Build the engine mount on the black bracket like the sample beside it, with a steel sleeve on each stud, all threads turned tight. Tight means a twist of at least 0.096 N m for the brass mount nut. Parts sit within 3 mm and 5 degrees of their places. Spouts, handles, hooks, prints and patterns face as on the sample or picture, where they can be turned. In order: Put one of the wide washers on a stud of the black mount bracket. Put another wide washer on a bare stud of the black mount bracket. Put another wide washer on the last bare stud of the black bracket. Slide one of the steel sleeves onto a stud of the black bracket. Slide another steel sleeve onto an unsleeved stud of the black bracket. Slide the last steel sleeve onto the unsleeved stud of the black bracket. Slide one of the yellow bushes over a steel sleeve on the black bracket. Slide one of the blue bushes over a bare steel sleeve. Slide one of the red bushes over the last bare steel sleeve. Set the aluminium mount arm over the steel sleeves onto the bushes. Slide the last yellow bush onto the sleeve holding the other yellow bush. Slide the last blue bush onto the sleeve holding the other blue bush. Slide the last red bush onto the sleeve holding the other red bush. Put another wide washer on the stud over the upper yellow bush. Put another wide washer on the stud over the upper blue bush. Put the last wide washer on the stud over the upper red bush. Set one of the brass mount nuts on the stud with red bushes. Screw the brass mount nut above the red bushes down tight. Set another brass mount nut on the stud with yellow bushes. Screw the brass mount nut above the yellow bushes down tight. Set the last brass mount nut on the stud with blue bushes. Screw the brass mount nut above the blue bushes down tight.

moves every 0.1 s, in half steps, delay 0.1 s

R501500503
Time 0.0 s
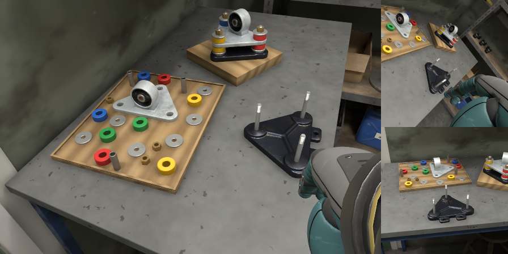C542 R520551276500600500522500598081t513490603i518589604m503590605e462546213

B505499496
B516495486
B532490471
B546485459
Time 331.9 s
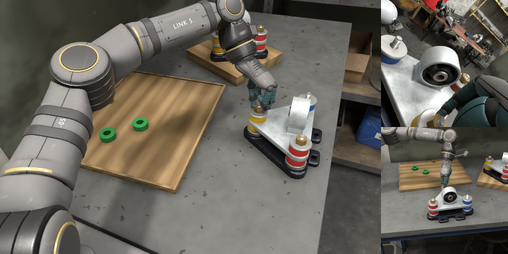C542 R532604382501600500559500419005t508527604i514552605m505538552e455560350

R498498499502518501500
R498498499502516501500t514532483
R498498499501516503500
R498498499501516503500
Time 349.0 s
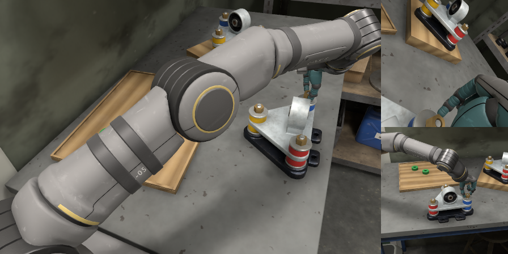C542 R562602391500600500502500600012t511522604i514556605m506536556e498552324

Rt491507500i508494500
Rt499509500i502492499m500500502
Rt506511499i496489498
Rt510512498i494488496
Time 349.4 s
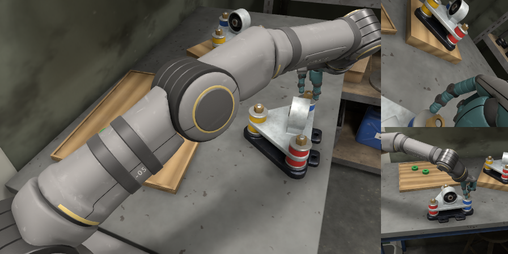C542 R562602391500600500502500600003t500528605i525551605m506536558e498552324

Rt511508499i495492497
hold
Ri495493497
Rt510509497i495492496
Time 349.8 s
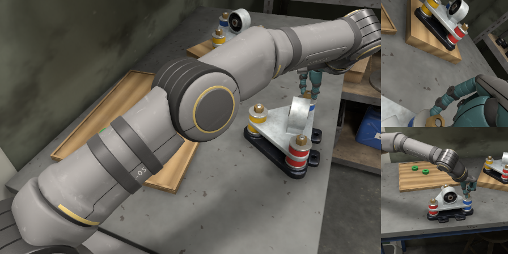C542 R562602391500600500502500600001t504529605i523548605m506536559e498552323

Rt510509497i494492496m500500501
Rt510510496
Rt510512496i496490496
hold
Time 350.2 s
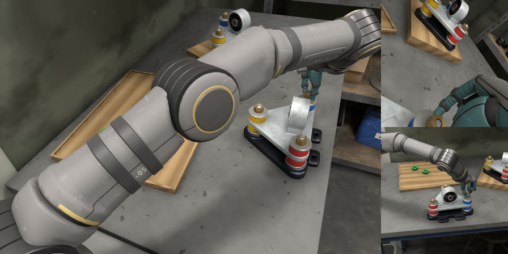C542 R562602391500600500502500600005t508526605i517551605m506536560e498552324

Rt507513496
Rt503499499i499502500
Rt502496499i499505500
Rt501496499i499505500
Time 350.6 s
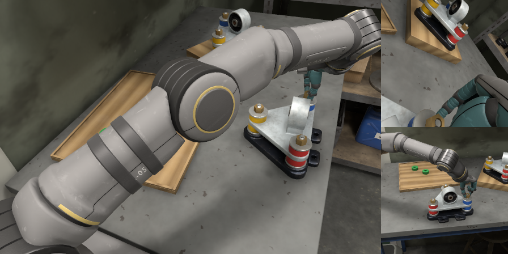C542 R562602391500600500502500600007t513525605i513552605m506536560e498552324

Rt497497500i502503500
Rt491500500i508500500
Rt487504500i512496500
Rt488506500i511494500
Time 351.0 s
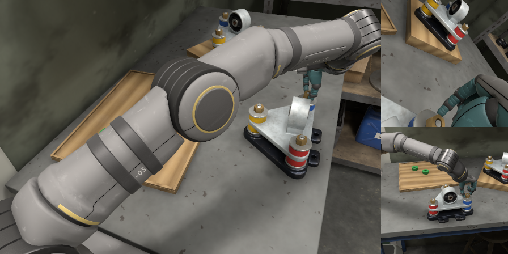C542 R562602391500600500502500600013t511522604i515557605m506537560e498552324

Rt495508500i505493499
Rt503510499i498490498
Rt509513499i494488497
Rt511508499
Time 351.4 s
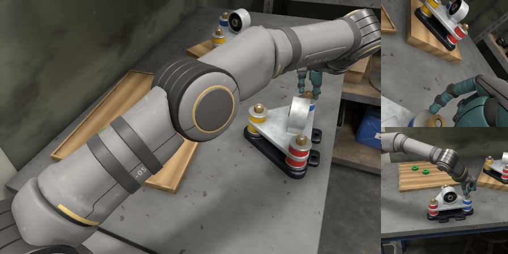C542 R562602391500600500502500600002t501529604i525549604m506537560e498552324

hold
Rt510508499i495492497
Rt510509498i495492496
Rt510509497i495492496
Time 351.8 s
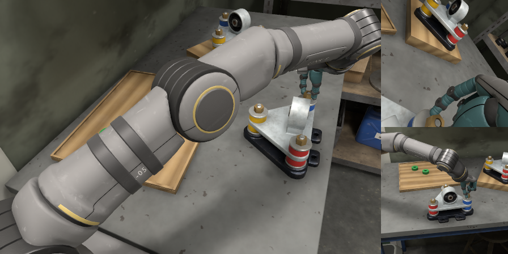C542 R562602391500600500502500600001t505529605i522548605m506537560e498552323

Rt510510496i495491496
Rt510511496
Rt509512496i496490496
Rt508513496
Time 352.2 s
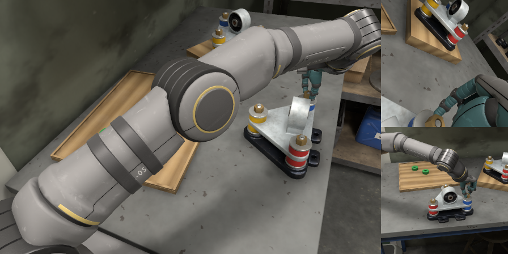C542 R562602391500600500502500600005t509526605i516551605m506537560e498552324

Rt504500500i498501500
Rt502498499i499503500
Rt501496500i499505500
Rt499497500i501504500
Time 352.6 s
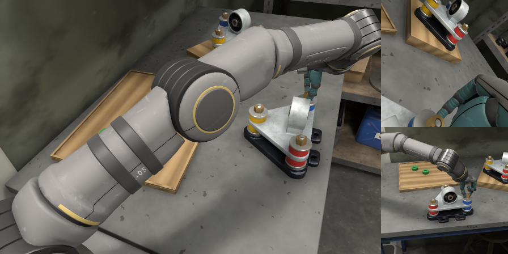C542 R562602391500600500502500600008t514524605i513554605m506537560e498552323

Rt493498500i506502500
Rt488502500i511498500
Rt487505500i512495500
Rt492507500i508493500
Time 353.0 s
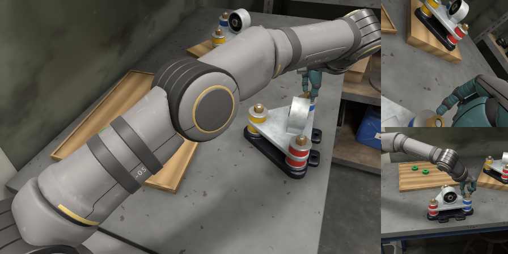C542 R562602391500600500502500600012t508522605i518557605m506537560e498552324

Rt500509499i501491498
Rt507512498i495488497
Rt509512498i493488496
Rt510508499i495492497
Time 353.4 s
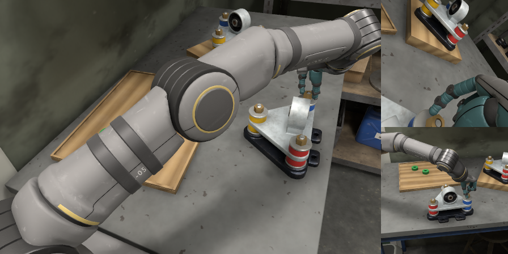C542 R562602391500600500502500600000t502530605i524548604m506537560e498552323

Rt510507499
Rt510508498i496493497
Rt510509497i495492496
Rt510510497
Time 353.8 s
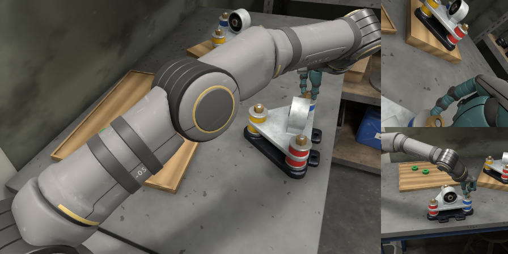C542 R562602391500600500502500600002t505528605i521549605m506537560e498552324

Rt510511496i496491496
Rt509512496i496490496
hold
Rt507513496
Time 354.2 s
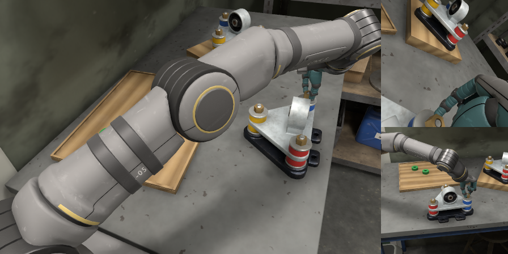C542 R562602391500600500502500600006t510526605i516552605m506537560e498552324

Rt502499499i499502500
Rt502496499i500505500
Rt500496500i499505500
Rt496497500i504503500
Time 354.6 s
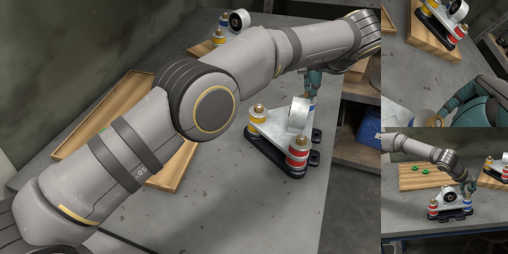C542 R562602391500600500502500600009t514524605i513554605m506537560e498552323

R500500500t490500500i509500500
Rt487504500i513496500
Rt489507500i510494500
Rt496508500i503492499
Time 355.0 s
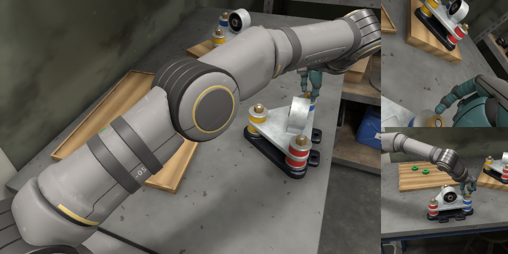C542 R562602391500600500502500600011t506522605i521556605m506537560e498552324

Rt505511499i497489498
Rt509513498i493487496
Rt511508499i495491498
hold
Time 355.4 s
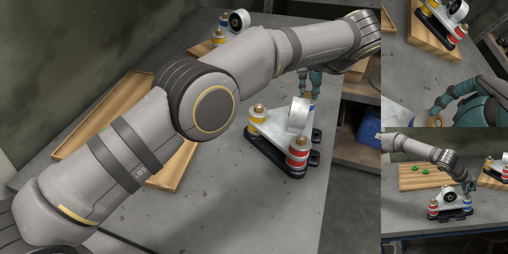C542 R562602391500600500502500600000t502530605i523548604m506537560e498552324

Rt510508498i496492497
Rt510509498
Rt510510497i495492496
Rt510510496i495491495
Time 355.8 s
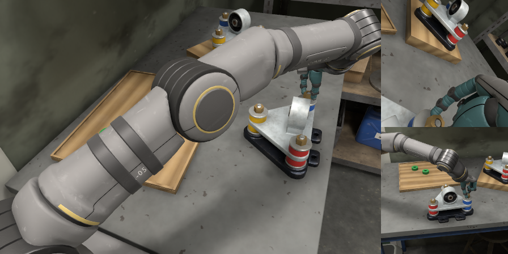C542 R562602391500600500502500600002t505528605i521549605m506537560e498552323

Rt510511496i495491496
Rt509512496
Rt508513496
Rt503500500i498501500
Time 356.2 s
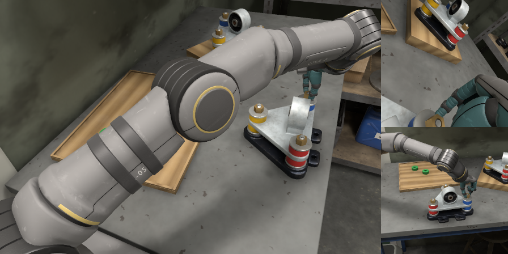C542 R562602391500600500502500600006t511526605i515552605m506537560e498552324

Rt502497500i498504500
Rt502496500i499505500
Rt499497499i502504499
Rt493499500i507501500
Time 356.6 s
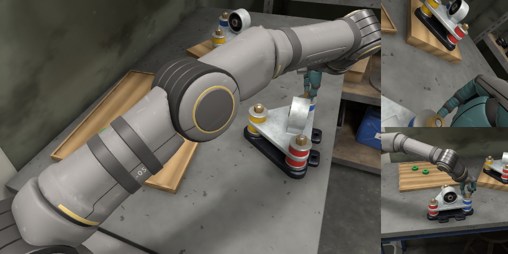C542 R562602391500600500502500600010t514523605i513555605m506537560e498552324

Rt487503500i511497500
Rt487506500i511494500
Rt493507500i506493500
Rt502510499i500491498
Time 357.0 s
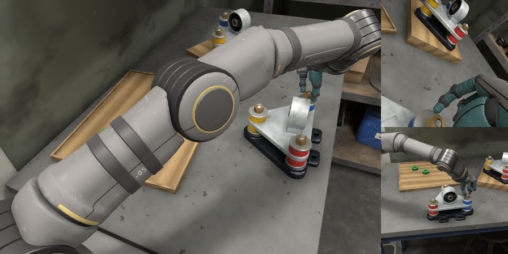C542 R562602391500600500502500600009t503524605i523554605m506537560e498552324

Rt508512498i494488497
Rt510512498i494488496
Rt510507499i495492498
Rt510507499
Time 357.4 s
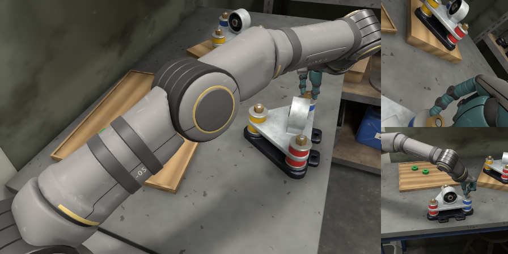C542 R562602391500600500502500600000t503530605i523548604m506537560e498552324

Rt510508498i495492497
Rt510509497i495492496
Rt510510496
Rt510511496i496491496
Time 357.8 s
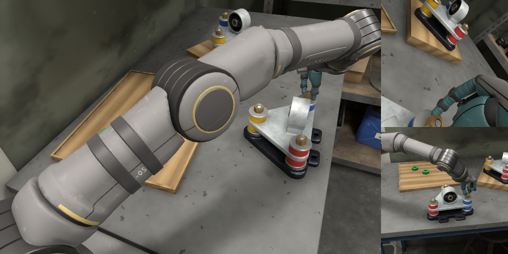C542 R562602391500600500502500600003t506527605i519550605m506537560e498552324

Rt509512496i497490496
Rt508513496
hold
Rt502498500i498503500
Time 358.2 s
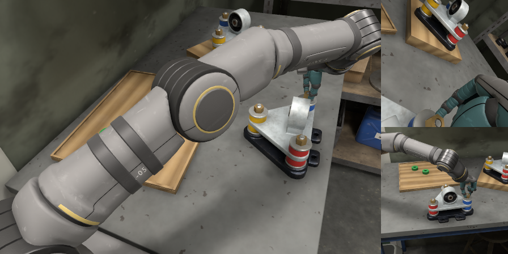C542 R562602391500600500502500600006t512526605i514552605m506537560e498552324

Rt502495500i499505500
Rt500496500
Rt495498500i505503500
Rt489502500i510499500
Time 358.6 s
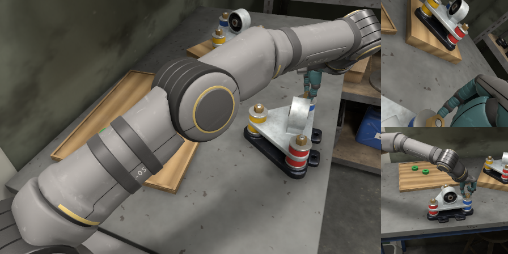C542 R562602391500600500502500600011t514522605i513556605m506537560e498552324

Rt486505500i512495500
Rt491507499i509494499
Rt498509499i502492499
Rt506511499i496489498
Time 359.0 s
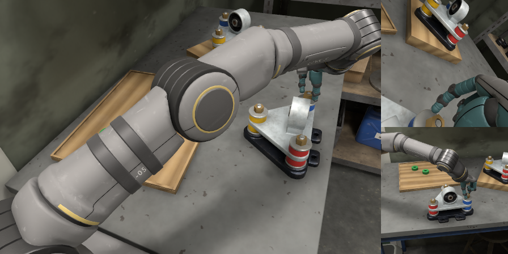C542 R562602391500600500502500600007t501525605i525553605m506537560e498552324

Rt510512498i494487496
R500500500t511508499i495492497
hold
Ri495493497
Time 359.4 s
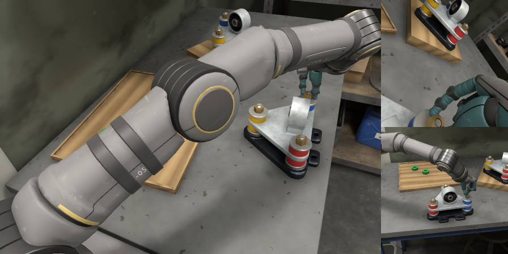C542 R562602391500600500502500600000t503530605i523547604m506537560e498552323

Rt510509497i495492496
Rt510509497i495491496
Rt510510496i495491496
Rt509512496
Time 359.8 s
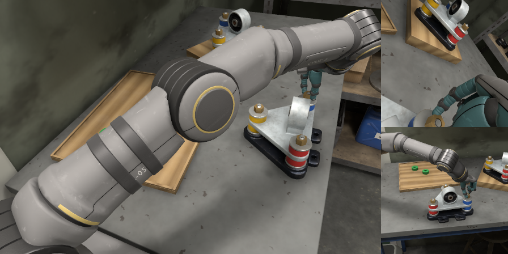C542 R562602391500600500502500600004t507527605i519550605m506537560e498552324

Rt509513496
hold
Rt503499499i498501500
Rt502496499i498504500
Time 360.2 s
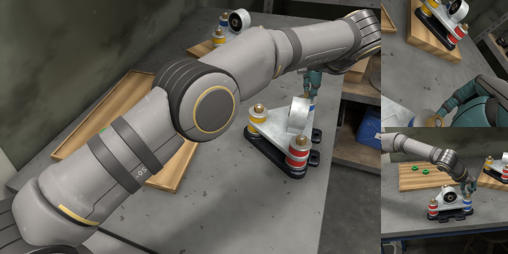C542 R562602391500600500502500600006t513526605i514552605m506537560e498552323

Rt501495500i498505500
Rt497497500i502503500
Rt491500500i508500500
Rt487504500i512496500
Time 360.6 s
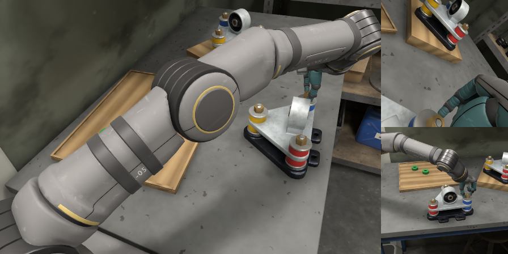C542 R562602391500600500502500600012t514522605i513556605m506537560e498552324

Rt488506500i511494500
Rt495508500i505493499
Rt503510499i498491498
Rt509513498i494488496
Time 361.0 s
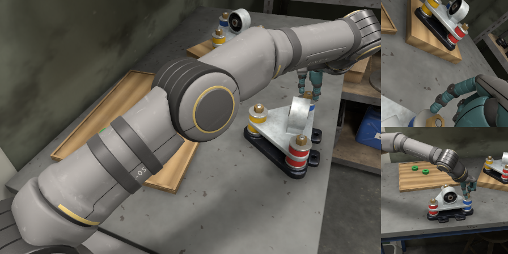C542 R562602391500600500502500600005t500526605i525551605m506537560e498552324

Rt511508499i495491497
Rt510507499
Ri496492497
Rt510508498i495492497
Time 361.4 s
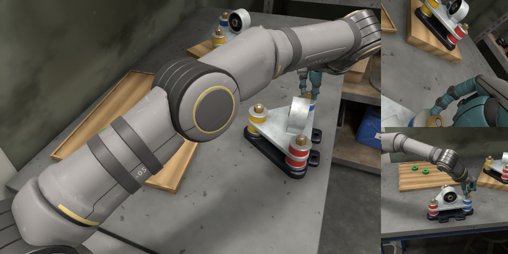C542 R562602391500600500502500600001t504529605i523548604m506537560e498552323

Rt510509497
Rt510510496i495491496
Rt510511496i496490496
Rt509512496i496490496
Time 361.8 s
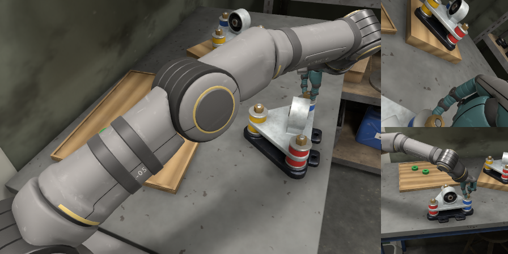C542 R562602391500600500502500600004t507527605i519551605m506537560e498552324

Rt508513496
Rt504500500i498501500
Rt503497500i499503500
Rt502496500i499505500
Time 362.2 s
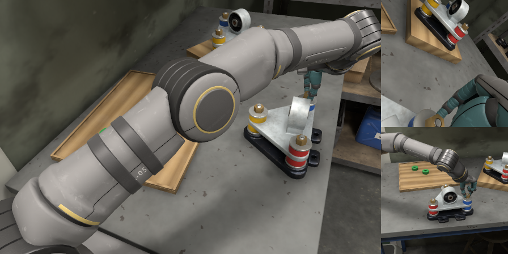C542 R562602391500600500502500600006t513526605i513552605m506537560e498552323

Rt499497500i500504500
Rt493499500i505502500
Rt488502500i511498500
Rt487505500i513494500
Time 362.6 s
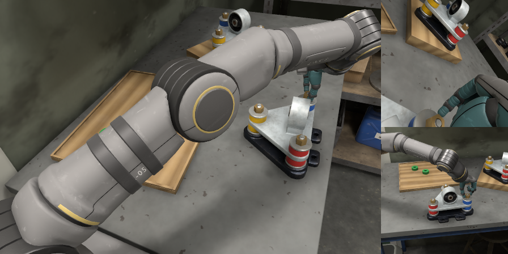C542 R562602391500600500502500600012t512522605i514557605m506537560e498552324

Rt492507499i508493499
Rt500509499i501491498
Rt507512498i495489497
Rt509512498i493488496
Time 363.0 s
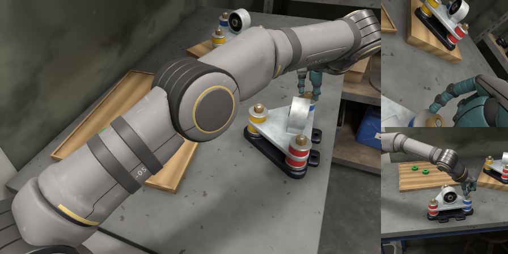C542 R562602391500600500502500600003t501528605i525550604m506537560e498552324

Rt510508499i495492498
Rt510507499
Ri496492497
Rt510509497i495492496
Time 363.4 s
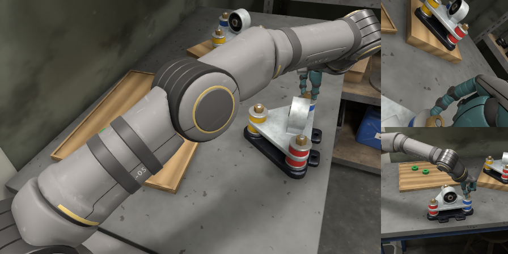C542 R562602391500600500502500600001t504529605i522549605m506537560e498552323

Rt510510497i495491496
Rt510511496i495491496
Rt509512496i496490496
Rt508513496
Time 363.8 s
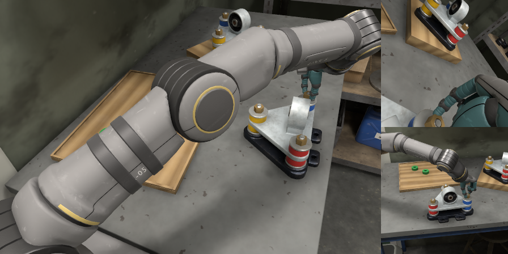C542 R562602391500600500502500600005t508526605i518551605m506537560e498552324

hold
Rt503499499i499502500
Rt502496499i499505500
Rt501496500
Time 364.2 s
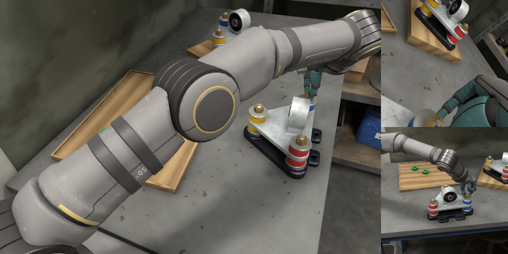C542 R562602391500600500502500600007t513525605i513552605m506537560e498552324

Rt496497500i503503500
R500500500t490500500i509500500
Rt486504500i512496500
Rt489507500i510494500
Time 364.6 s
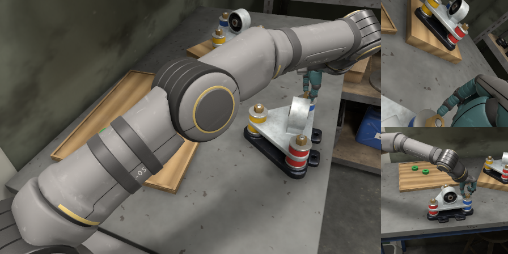C542 R562602391500600500502500600012t510522605i516557605m506537560e498552324

Rt496508500i503492499
Rt505511499i497489498
Rt510513498i494487496
Rt511508499i495491497
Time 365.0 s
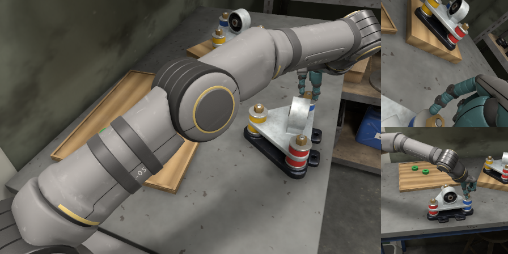C542 R562602391500600500502500600001t502529605i524549604m506537560e498552324

hold
Ri495492497
Rt510509497i495492496
hold
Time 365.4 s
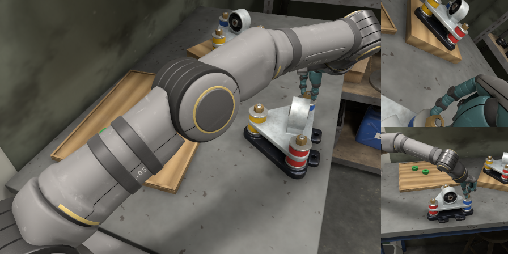C542 R562602391500600500502500600002t505529605i522549605m506537560e498552323

Rt510510496i495491496
Rt510511496
Rt509512496i497489496
hold
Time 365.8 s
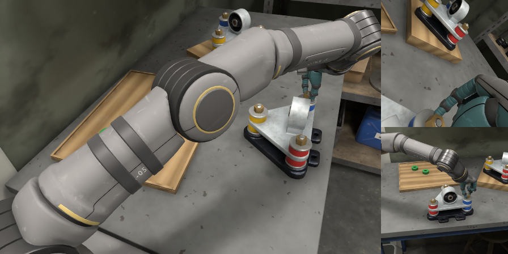C542 R562603391500600500502500600006t510526605i516552605m506537560e498552324

Rt503500500i498501500
Rt502497500i499504500
Rt502496500i499505500
Rt498497499i501503499
